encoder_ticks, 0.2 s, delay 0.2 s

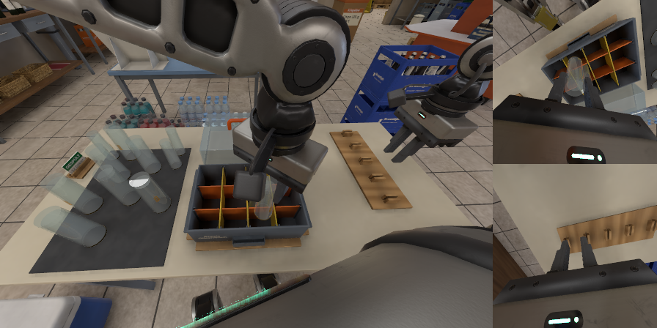R joints 80 109 -75 124 -84 92 -59, 257 -453 172, 1 0 -100, 96 -28 1, 22. L joints 126 -9 -101 104 123 -68 46, 245 -110 207, 0 0 -100, 84 55 0, 33. Torso joints 392. Base. Head -19 50. Camera 113 -25 460, 60 -20 -77, -32 -95 0
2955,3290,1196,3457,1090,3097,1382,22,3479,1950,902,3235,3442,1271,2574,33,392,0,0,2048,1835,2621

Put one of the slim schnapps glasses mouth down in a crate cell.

2955,3291,1196,3458,1090,3097,1382,22,3473,1947,895,3235,3435,1278,2575,22,392,0,0,2048,1835,2621
